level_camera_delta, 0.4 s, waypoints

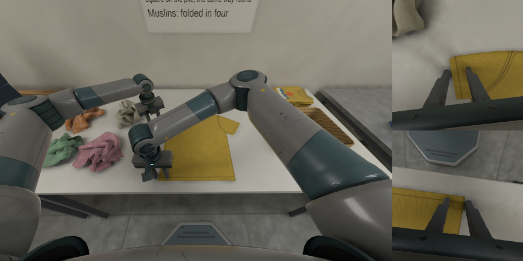R -148 562 233, 0 100 0, -100 0 0, 38. L -227 562 528, 0 100 0, 85 0 53, 39. Base. Head 0 49. Camera 576, 0 75 66, 100 0 0

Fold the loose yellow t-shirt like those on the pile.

R502502500500500501491 L501502501500500500490 B500500500 E500499
